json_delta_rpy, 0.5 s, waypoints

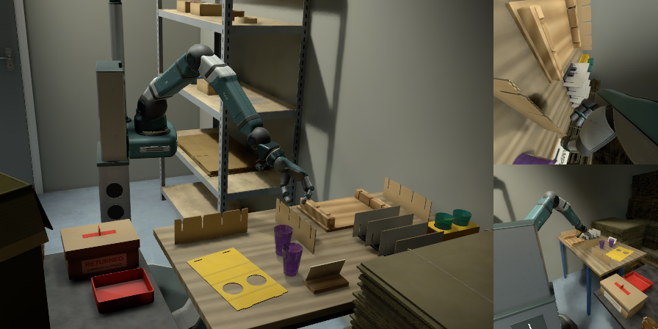R 449 -607 129, -15 -71 -69, 98 -20 0, 32, tips 15 23 124, 21 70 126, 4 70 125. Base. Camera -93 -1954 760, 25 91 -34, 97 -25 4

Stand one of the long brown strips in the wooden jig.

{"arm": {"position": {"x": 1.7, "y": -0.6, "z": -56.7}, "rotation": {"roll": -2.1, "pitch": 0.5, "yaw": 1.1}, "grip": 0.34, "thumb": {"thumb_x": -0.1, "thumb_y": 0.0, "thumb_z": 0.0}, "index": {"index_x": 0.0, "index_y": 0.1, "index_z": 0.0}}, "base": {"forward": -0.1, "left": 0.0, "turn_left": 0.0}}
